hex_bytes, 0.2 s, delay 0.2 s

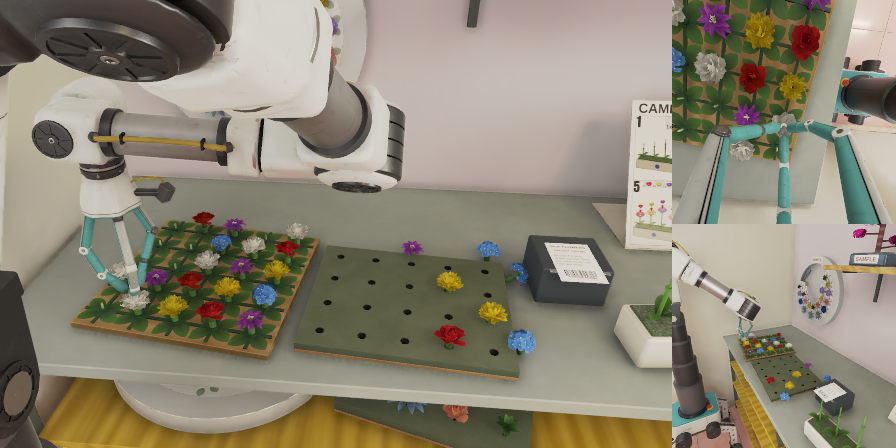R -323 528 675, 0 100 0, -49 0 -87, 12, tips 0 -13 198, 9 6 197, -10 6 197. Base. Camera 604, 0 52 86, 100 -1 0

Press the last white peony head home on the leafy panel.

7FF7FD851800800800FC28008148037ED7F18008097F37FE800800800
